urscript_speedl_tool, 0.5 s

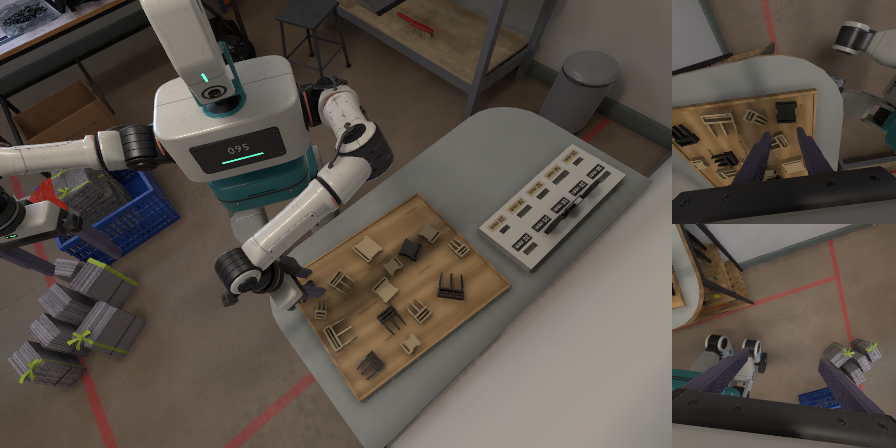R -589 602 289, 0 100 0, -97 0 -23, 128. L -139 769 283, 33 91 23, -57 0 82, 47. Base. Camera 833, -9 87 49, 99 11 0

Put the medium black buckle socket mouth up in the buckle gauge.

speedl(in_tool([0.000, 0.000, 0.000, 0.00, 0.00, 0.00]), a=5) # right
rq_move(0) # right
speedl(in_tool([0.067, 0.025, -0.003, 0.09, -0.20, 0.17]), a=5) # left
rq_move(161) # left
set_base([0.000, 0.000, 0.000])
